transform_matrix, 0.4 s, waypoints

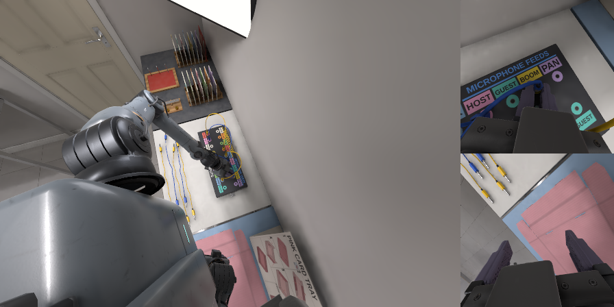R 40 -54 227, -22 17 -96, 78 -57 -28, 94. L 295 255 73, 44 -46 -77, -71 -70 2, 15. Head 64 68. Camera 185 51 993, 16 34 -93, 90 -44 0
right matrix: 0.590 0.776 -0.222 0.040 0.807 -0.565 0.169 -0.054 0.005 -0.279 -0.960 0.227; gripper: 0.094
left matrix: 0.548 -0.714 0.435 0.295 -0.543 -0.700 -0.464 0.255 0.636 0.018 -0.771 0.073; gripper: 0.015
head: 1.117 1.187

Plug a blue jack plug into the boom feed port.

right matrix: 0.590 0.776 -0.223 0.039 0.808 -0.565 0.169 -0.054 0.005 -0.279 -0.960 0.228
left matrix: 0.549 -0.714 0.435 0.294 -0.543 -0.700 -0.464 0.256 0.636 0.019 -0.772 0.073; gripper: 0.030
